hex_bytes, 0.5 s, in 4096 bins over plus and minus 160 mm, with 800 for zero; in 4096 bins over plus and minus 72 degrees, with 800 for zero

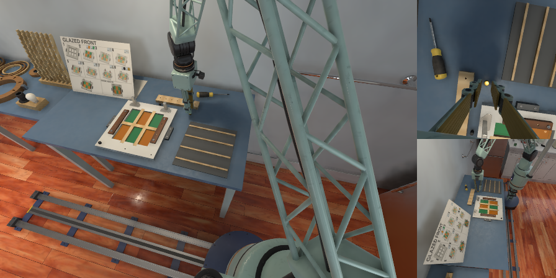R -103 663 665, 0 100 0, -24 0 -97, 30. Base. Camera 1582, 0 82 57, 100 0 0

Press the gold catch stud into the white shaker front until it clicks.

803804929800800800D43800800800
